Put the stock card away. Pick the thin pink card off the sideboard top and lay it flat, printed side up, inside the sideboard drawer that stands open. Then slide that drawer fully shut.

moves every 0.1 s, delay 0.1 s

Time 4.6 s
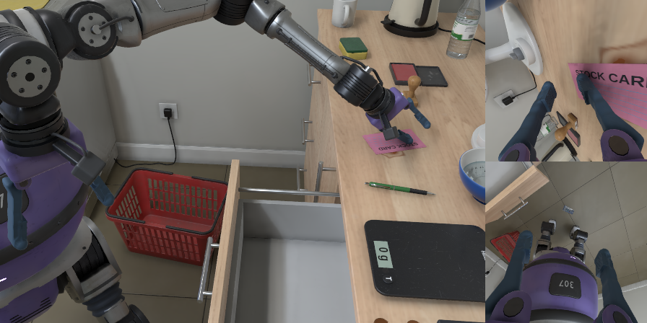C539 R443611357500600500424500435100e383568306 L601660476577563512438578490035e494590502

L500506500
L500508500
L500500500
hold
hold
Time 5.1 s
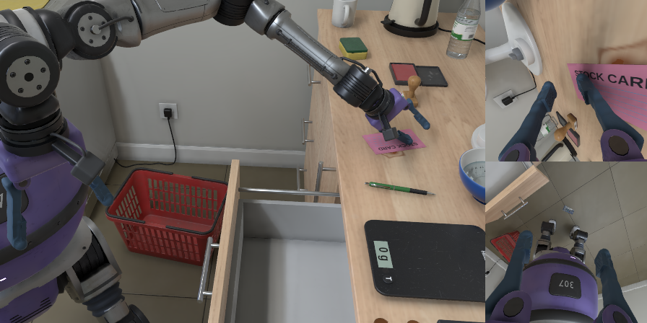C539 R443611357500600500424500435100e383568306 L601660476577563512438578490035e494590502

hold
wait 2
L500503500
L500504500
L495504500
L489504500
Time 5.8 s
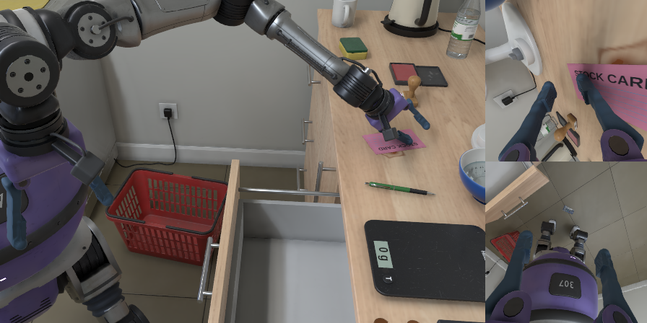C539 R443611357500600500424500435100e383568306 L600660476577562512439578490034e494589502

L483504501
L480504501
L477504502
L475504502
L473504502
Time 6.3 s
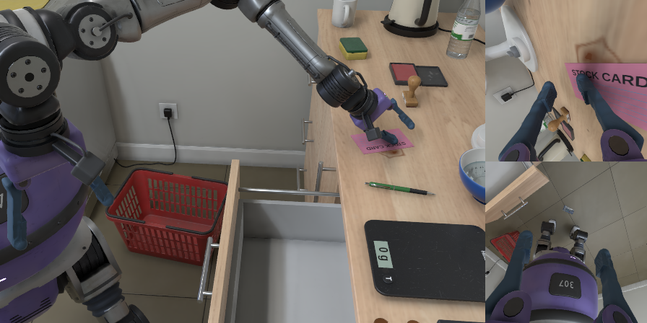C539 R443611357500600500424500435100e383568306 L590660476578562512439578490034e492579505

L472504501
L473504501
L474504502
L476504502
L478504501
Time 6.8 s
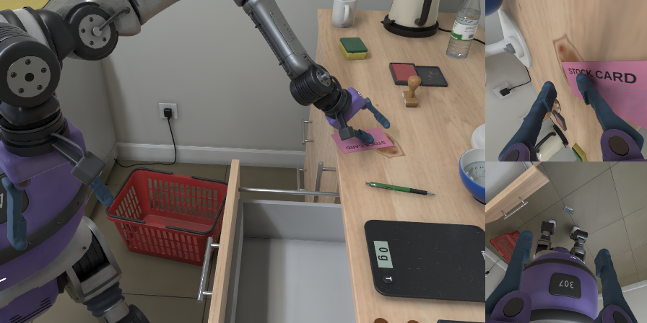C539 R443611357500600500424500435100e383568306 L576660477578562512439579490034e488570507

L481504501
L485504501
L491504501
hold
hold
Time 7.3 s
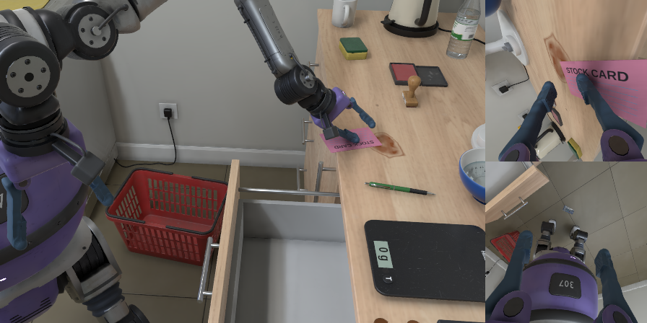C539 R443611357500600500424500435100e383568306 L570660477578562512439578490034e486567508

L493504501
L488504501
L486504501
L487503501
L490499501500500500500
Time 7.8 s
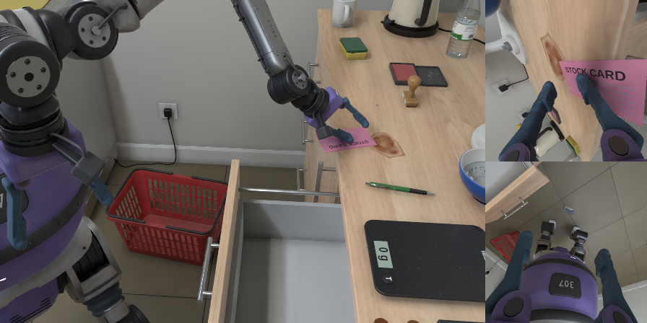C539 R443611357500600500424500435100e383568306 L566660478578562512439578490034e485565508

L491494501501500499500
L482491500501502495500
L470490499501504491500
L462492498501505489500
L460495498501505488506
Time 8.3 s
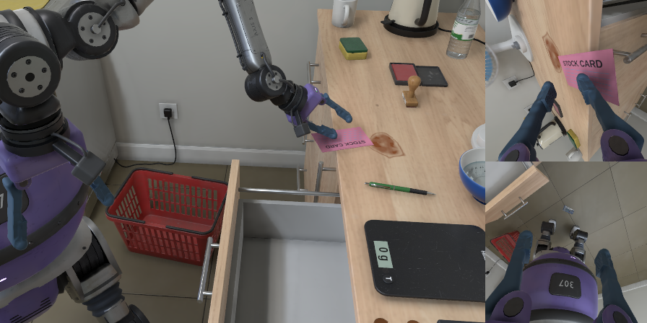C539 R443611357500600500424500435100e383568306 L553656477585552509448585495036e480560510

L462500498501504487500
L467505498502503486526
L478511498502501485500
L490515499501499485511
L504513501501498488500
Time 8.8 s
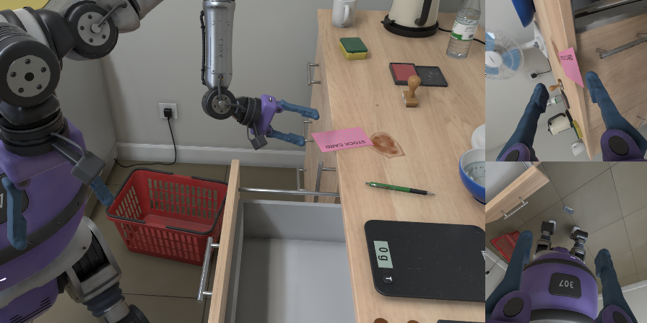C539 R443611357500600500424500435100e383568306 L538659476596528506472596498063e486572510

L515507502501499493500
L521503502500500496500
L522501501500500498495
L520501501500499499500
L517501502500499499490
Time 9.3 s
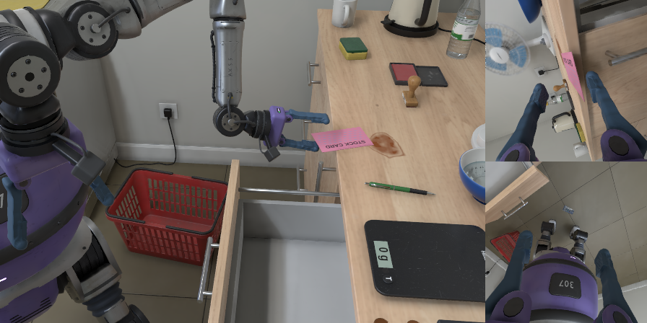C539 R443611357500600500424500435100e383568306 L548661477598520507480598498058e488578508

L513500501
L509500501
L504500500
L501500500
hold
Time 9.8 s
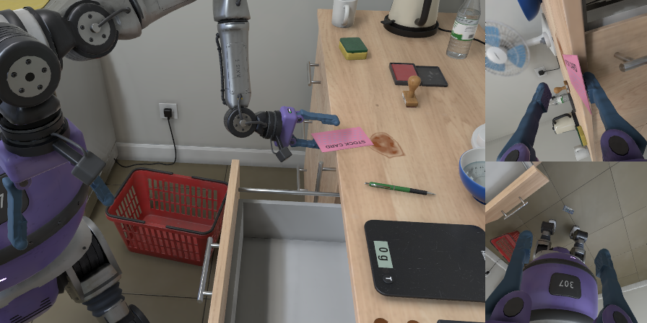C539 R443611357500600500424500435100e383568306 L552661477598520508480598498053e489579508

L500500501500500500460
L500500500500500500460
L500500500500500500460
L500500500500500500471
hold
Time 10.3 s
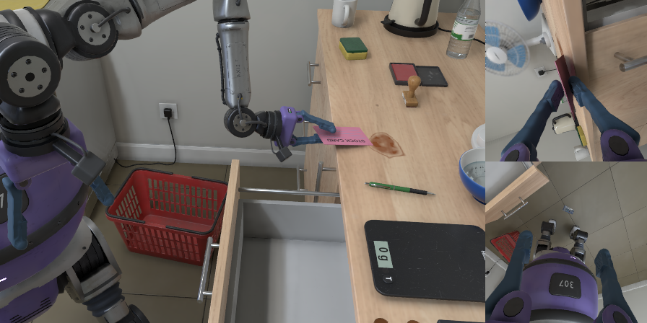C539 R443611357500600500424500435100e383568306 L552661478598520508480598498002e489579508

hold
L500499500
L499493497500500502500
L498486494500500504500
L498482493500500504500
L498483493500501504500
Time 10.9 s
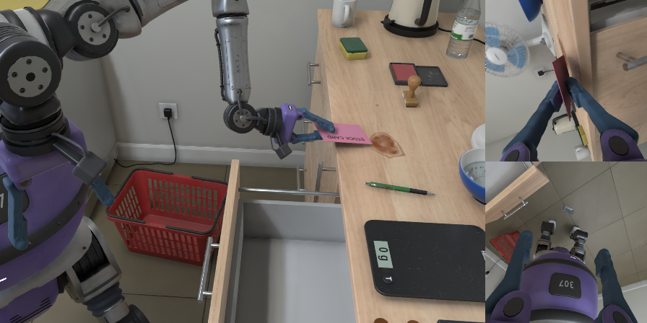C539 R443611357500600500424500435100e383568306 L552657476597523508477597498001e486573510

L499490496
hold
hold
hold
L499497488499499501500
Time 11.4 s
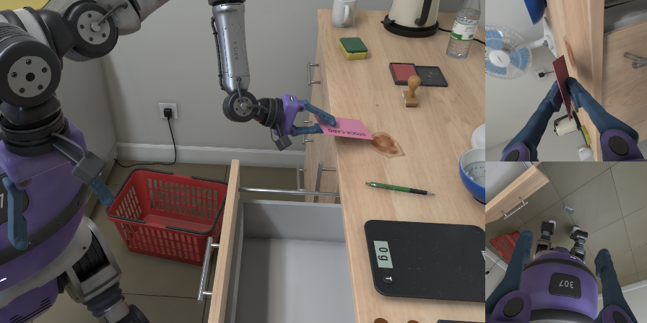C539 R443611357500600500424500435100e383568306 L552653475596526507474597499001e485570510

L498494474499500503500
L496491461500500504500
L493490453500500504500
L488489450500500505500
L483490451499501506500
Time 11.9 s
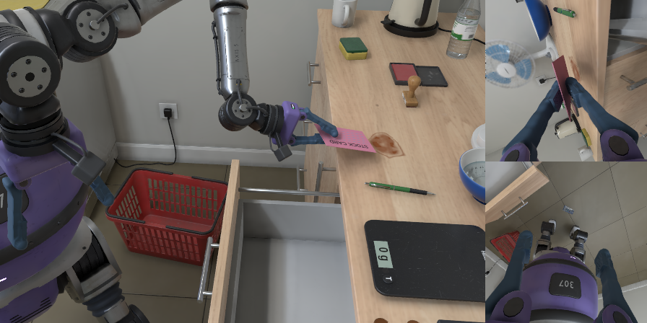C539 R443611357500600500424500435100e383568306 L548649454594533508467594498001e488577509

L477492453499501506500
L472495456500501507500
L468500458500501508500
L466505459499501508500
L467513461499501509500
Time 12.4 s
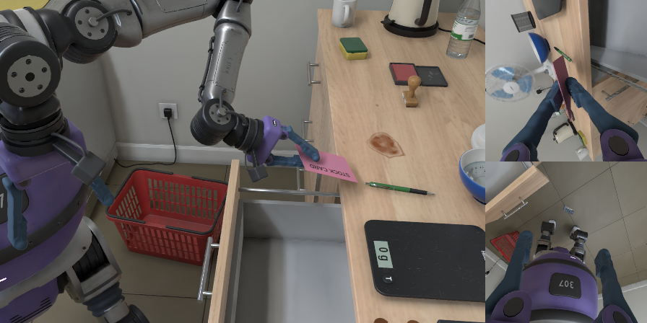C539 R443611357500600500424500435100e383568306 L532647429588546505454589497001e496593501

L472522463499502511500
L486532467499503511500
L500540471500504511500e506525478
L515543477500503509500e505515485
L527541482499503507500
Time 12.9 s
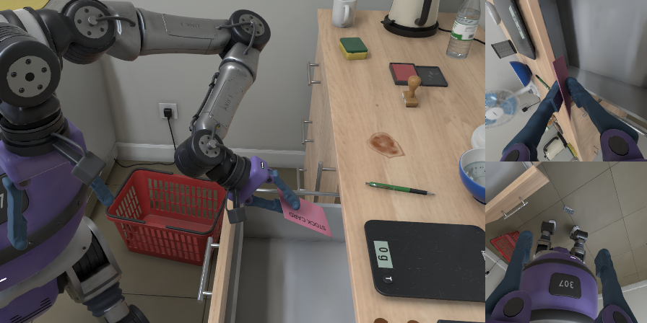C539 R443611357500600500424500435100e383568306 L527665412578562502438578500001e500610487

L533539486499503505500
L534539489499503504500
L534540491500502503500
L533540492500502502500
L531541493499502500500
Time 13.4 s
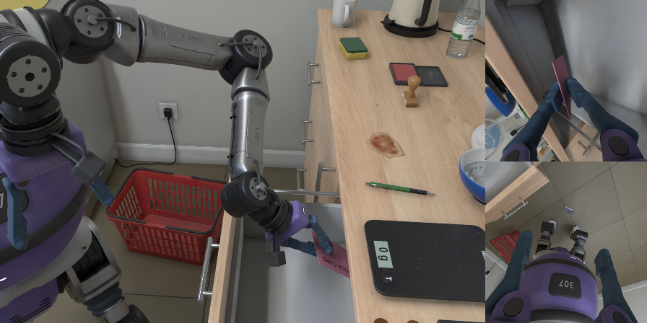C539 R443611357500600500424500435100e383568306 L545687405573568499432573502001e501618480

L530542494499502498500
L528541494500502497500
L525537495500502497500
L519526498499501496500
L513515500499501496500
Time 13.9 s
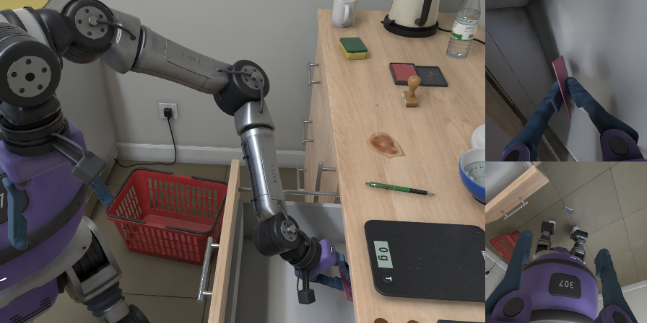C539 R443611357500600500424500435100e383568306 L559707402576564496436576503001e498629470

L509509501500500497500
L507506501500500498519
L504503501
L501501501500500499500
hold
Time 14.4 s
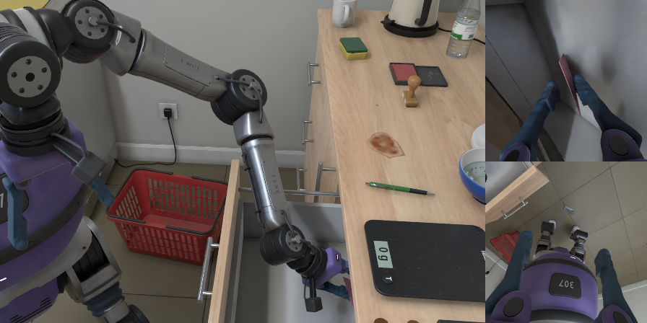C539 R443611357500600500424500435100e383568306 L562710402579562496438579503025e497631468

L500500500500500500535
L499500500
L498500500500500501540
L496502500500500503540
L493503500500500504500e503496501
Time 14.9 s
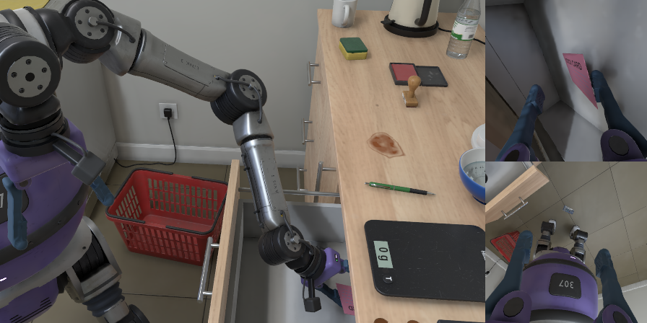C539 R443611357500600500424500435100e383568306 L561711402577563496437577503099e498631468

L489506501500500506500
L487508501501500508500
L485508501501500509500
L486506500500500508500
L491504501500500505500
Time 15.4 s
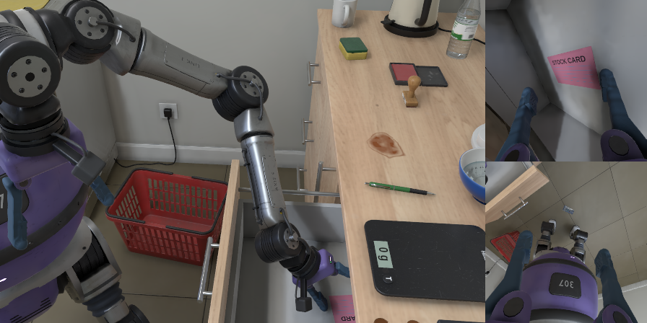C539 R443611357500600500424500435100e383568306 L554714403568573497427568504100e498630469

hold
hold
hold
L492491499500500502500
L483480498500500504486
L475470498500500506500
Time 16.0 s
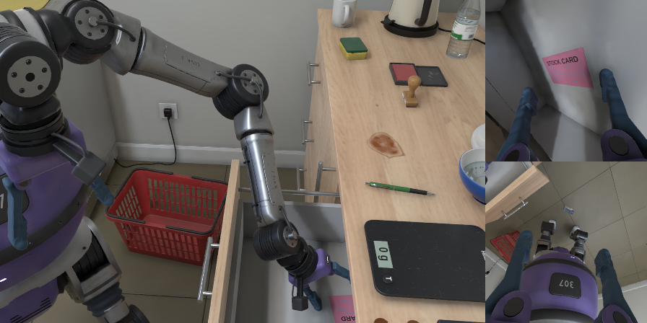C539 R443611357500600500424500435100e383568306 L551712403565576496424565504100e499627472

L468465498501501507460
L465463498501501507460
L463464498501500507460
L462465498501500507471
L462465498501500507467
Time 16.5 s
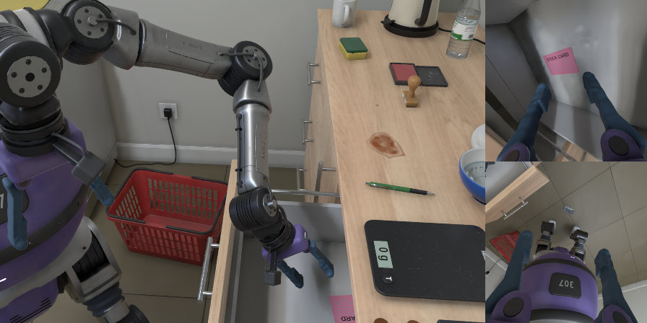C539 R443611357500600500424500435100e383568306 L533693401556583496417556505036e501618479

L461466498501500507500
L459466498500500507484e503489501
L459468498500500506500e503492498
L458470497501501506500e504495494
L455473496501501506500e504501489
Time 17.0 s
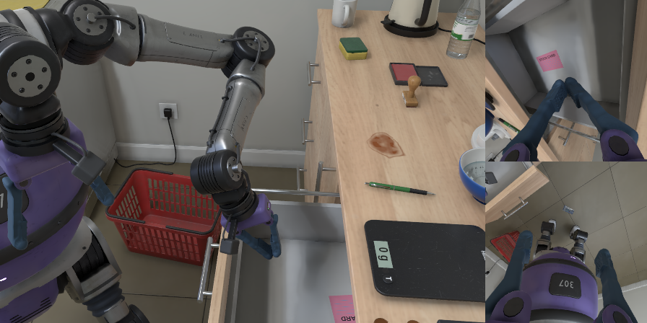C539 R443611357500600500424500435100e383568306 L510674401545589496411546506000e503613480

L453477497501500506500
L452488498501500505500
L453502500501500504500
L464522505
L479537509500499500500
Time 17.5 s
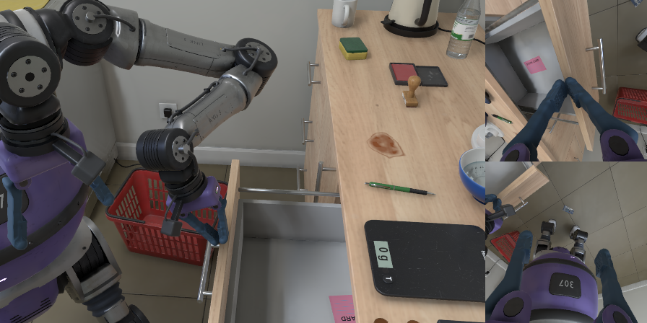C539 R443611357500600500424500435100e383568306 L485668400538593497408538508000e502621473

L495542511500500498500
L507538511500500497500
L515523507500500497500
L521508501499500496500
L531500498499500494500
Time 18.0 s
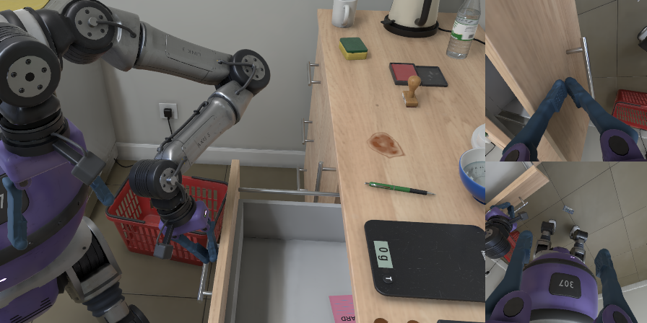C539 R443611357500600500424500435100e383568306 L486686405541591497409542507000e499623477

L544499497499500492500
L551499497499499491500
L549499497499499491500
L548498497500500491500
L548497497500500491500
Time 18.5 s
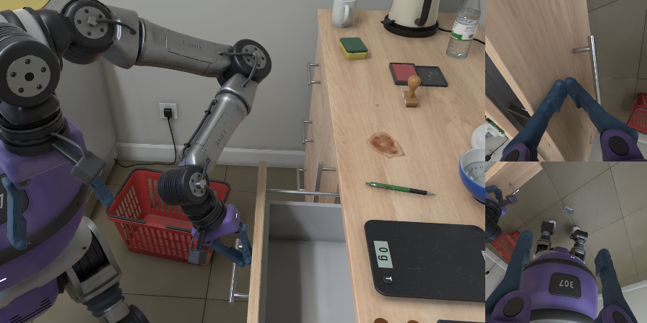C539 R443611357500600500424500435100e383568306 L507686403553585496416553507000e500619480

L549497497499499491500
L549496497499499491500
L548496497499500490500e503494497
L547495497499500491500
L542495497499499493500
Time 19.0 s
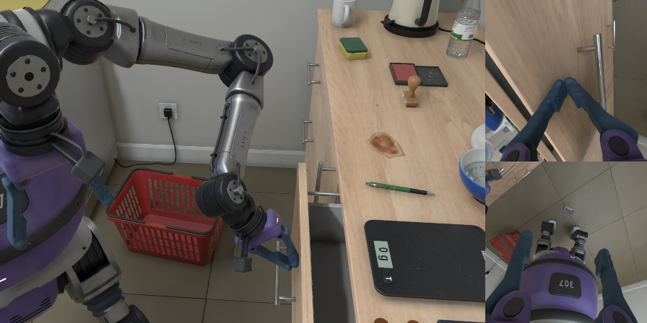C539 R443611357500600500424500435100e383568306 L530686401565576495424565506000e502617479

L537495497499499494500
L531496497
L528496498500500497500
L523496498500500497500
L518496498
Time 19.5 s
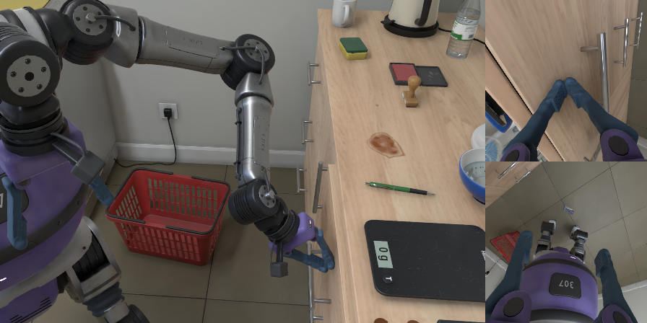C539 R443611357500600500424500435100e383568306 L545686400569572495428570506000e502617477

L515496499
L514495499
L513496499
L512496499
hold
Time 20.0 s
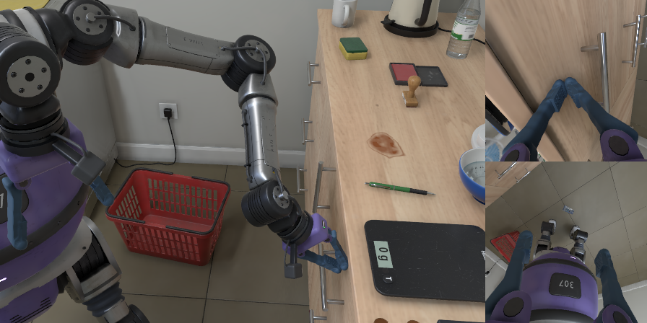C539 R443611357500600500424500435100e383568306 L550686400570571495429570506000e502617477

hold
hold
L501494500
L492493500499499499512
L479493501
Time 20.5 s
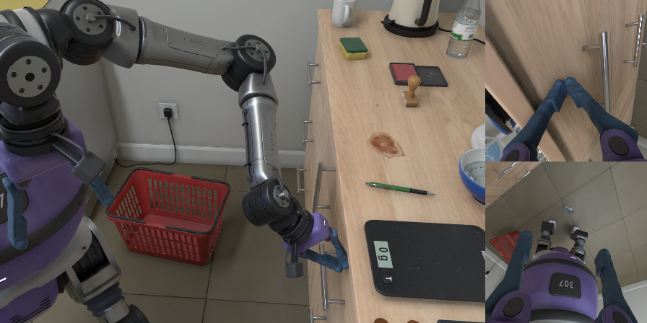C539 R443611357500600500424500435100e383568306 L548685400570571495429571505000e502616477

L469491502500500500540
L465486502501500500540
L465482502500500500540
L471482502500500500540
L478486501500500500534
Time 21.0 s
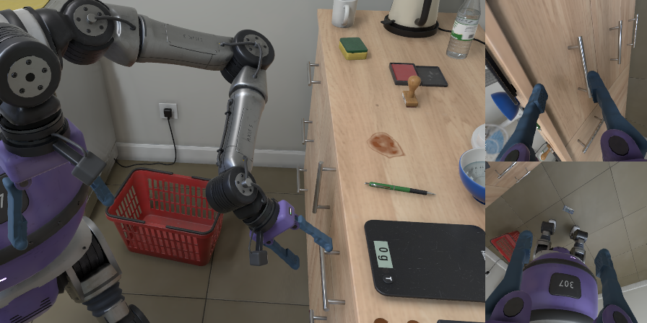C539 R443611357500600500424500435100e383568306 L531677401571571495430571505089e502615481

L488493500
hold
hold
hold
hold
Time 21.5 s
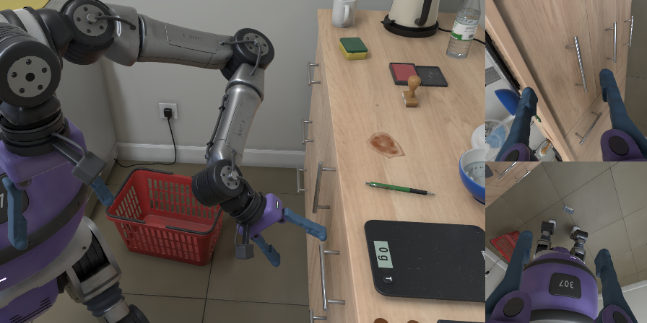C539 R443611357500600500424500435100e383568306 L528675402571571495430571505100e502615481

hold
hold
hold
hold
hold
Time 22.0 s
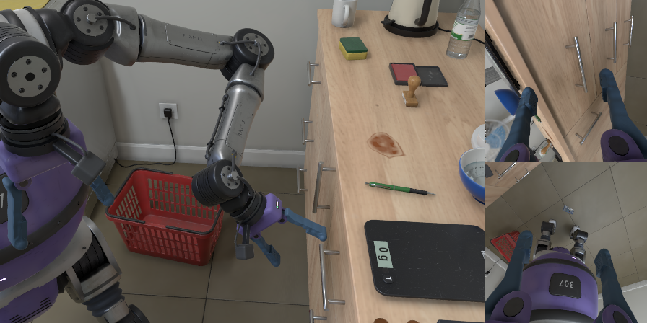C539 R443611357500600500424500435100e383568306 L528675402571571495430571505100e502615481

done
